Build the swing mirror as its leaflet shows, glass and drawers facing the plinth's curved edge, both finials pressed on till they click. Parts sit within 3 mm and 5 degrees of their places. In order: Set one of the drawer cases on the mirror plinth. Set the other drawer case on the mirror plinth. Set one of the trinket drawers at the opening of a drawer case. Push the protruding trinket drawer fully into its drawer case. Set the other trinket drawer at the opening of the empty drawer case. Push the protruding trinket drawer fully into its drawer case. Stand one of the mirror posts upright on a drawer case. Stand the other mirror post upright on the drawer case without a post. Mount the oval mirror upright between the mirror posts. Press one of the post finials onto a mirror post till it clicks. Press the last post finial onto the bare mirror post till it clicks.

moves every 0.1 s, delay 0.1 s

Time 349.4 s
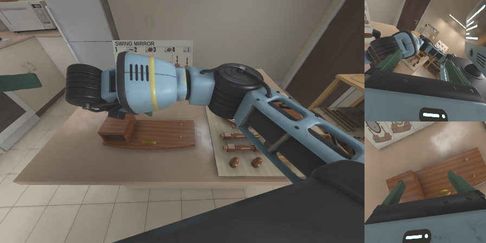C546 R457583342511582556598500481110e524543313 L449521283592506539539464415110e371585232

B478502432
B480501439
B483501449
B487501461
B492500475
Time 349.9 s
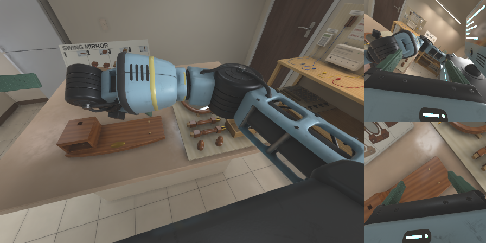C546 R456583342511582556598500481110e525543313 L449521283592506539539464415110e371585233

hold
hold
hold
hold
hold
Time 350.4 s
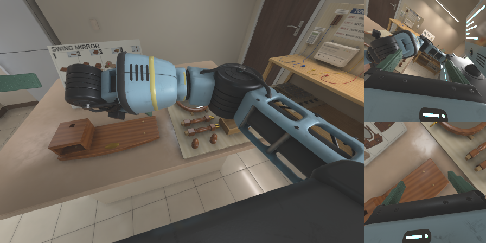C546 R457584342511582556598500481110e527543311 L449521283592506539539464415110e372585234

hold
hold
hold
R519501509500498500500
R539502519500496500500
R549503524499496500500
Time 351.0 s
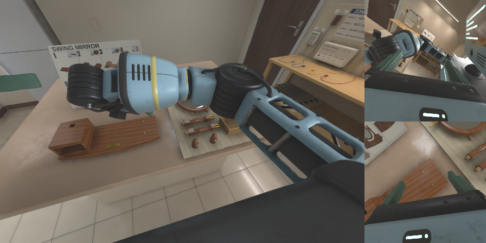C546 R460584343510582557598500482110e531543313 L449521283592506539539464415110e372585234

R548503523499496500500
R545503522500495500500
R545503522500494500500
R546503522499494500500
R546502522499495500500
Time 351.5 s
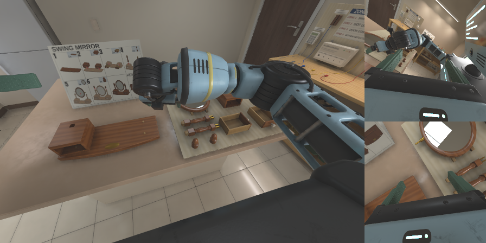C546 R485585355505582557600500492110e559545320 L449521283592506539539464415110e372585234

R545502522500495500500
R545502522500494500500e546500493
R546502522500494500500e545499490
R546502522500495500500
R545502522500495500500
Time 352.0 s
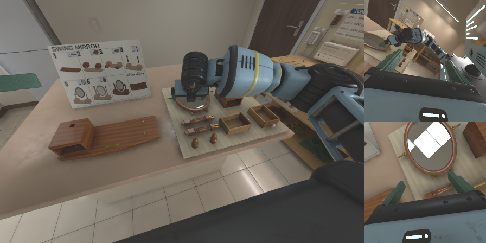C546 R511586367498582557600500503110e585545316 L449521283592506539539464415110e372585234

R545503523500494500500
R546502523500494500500
R546502522500495500500
R545502522501495500500
R545503522501494500500e524499485
